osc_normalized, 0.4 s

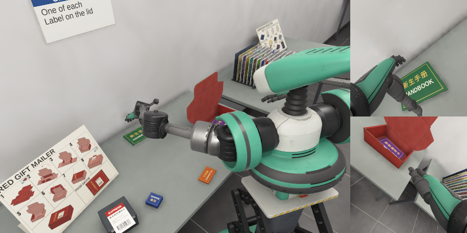R 446 -302 149, -5 -3 -100, 79 62 -6, 30, tips 55 104 74, 27 143 97, 5 154 102, -18 145 98, -40 123 85. L 664 469 66, 3 -3 -100, -90 -44 -1, 96, tips 15 28 114, 21 -122 114, 4 -123 115, -13 -123 111, -29 -118 91. Base. Camera -479 521 930, 79 -19 -59, -27 -96 -6

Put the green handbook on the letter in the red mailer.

[0.000, 0.000, 0.000, 0.000, 0.000, 0.000, 0.39, 0.000, 0.000, 0.000, 0.000, 0.000, 0.000, 0.000, 0.000, 0.000, 0.000, 0.000, 0.000, 0.000, 0.000, 0.000, 0.007, 0.000, -0.240, 0.000, 0.000, 0.000, -1.00, 0.000, 0.009, -0.002, 0.000, 0.010, 0.004, 0.000, 0.006, 0.002, 0.000, 0.000, 0.000, 0.000, 0.000, 0.000, 0.000, 0.000, 0.000]
